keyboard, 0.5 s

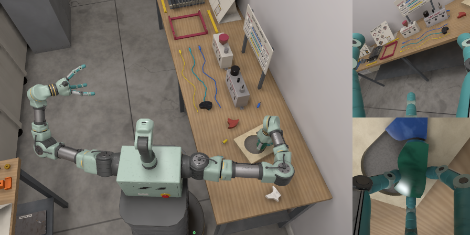R 419 1513 735, 0 100 1, 39 0 -92, 46, tips 0 -25 146, 29 16 146, -30 17 146. L -518 1139 929, 85 25 47, 47 7 -88, 142, tips 0 82 147, 71 -41 147, -71 -41 147. Base. Camera 1575, -4 85 52, 100 5 0

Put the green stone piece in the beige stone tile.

R> f1 x15 middle -2 -1 0
